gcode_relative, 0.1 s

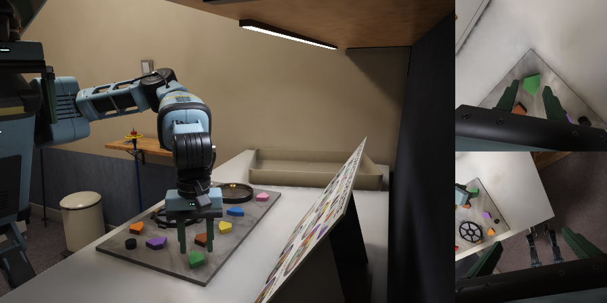R 464 27 1119, 0 0 -100, 0 -100 0, 110. L 613 274 834, 1 0 -100, -73 -69 -1, 44. Base. Camera 1040 -140 1200, -61 75 -26, 78 63 -1

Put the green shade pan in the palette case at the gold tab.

T2 G91 G1 X-0.7 Y1.0 Z-7.3
